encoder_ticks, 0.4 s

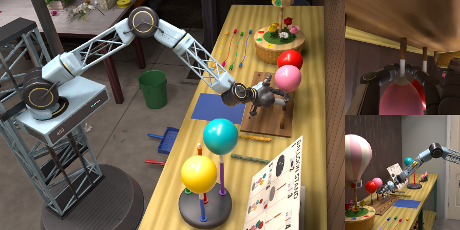R joints -53 65 -30 80 -41 -45 -39, 838 659 897, 48 78 -41, -85 52 0, 9, tips 0 -18 175, 30 121 161, 0 15 178, -30 122 160. Torso joints 485. Base. Camera 1225 -536 1890, -50 56 -66, 81 58 -12
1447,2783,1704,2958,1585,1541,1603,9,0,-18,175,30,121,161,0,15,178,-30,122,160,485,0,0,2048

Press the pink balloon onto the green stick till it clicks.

1445,2756,1702,2971,1566,1549,1616,0,0,9,162,30,111,169,0,-27,152,-30,110,169,485,0,0,2048
